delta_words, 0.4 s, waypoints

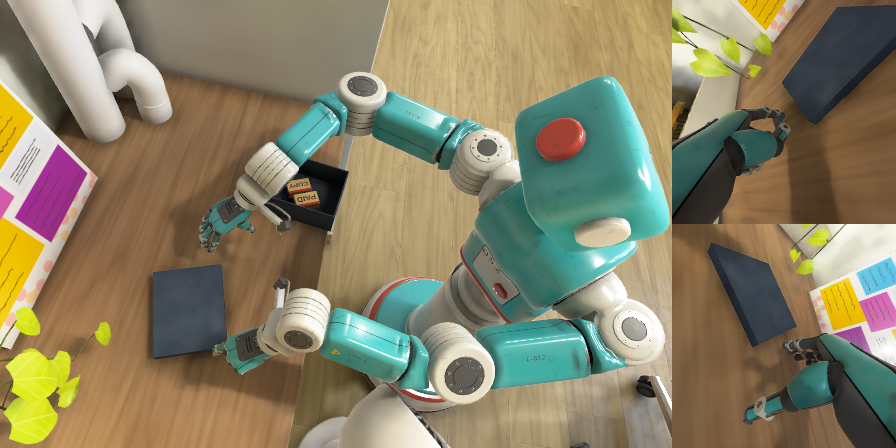R -89 678 322, -1 100 -1, -87 -2 -49, 63, tips 10 -8 81, 14 68 83, 3 70 83, -9 69 80, -19 67 68. L -47 679 136, 0 100 0, 96 0 28, 0, tips 22 -52 62, 19 -73 80, 4 -26 42, -6 -25 39, -15 -25 36. Camera 725, 12 88 47, 99 -13 0

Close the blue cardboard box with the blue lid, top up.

R down 14 ccw 2t500500500i500502499m500500500r500500500l500500500 L down 14 away 2 ccw 2t500499500m500499500r500500501l500500500
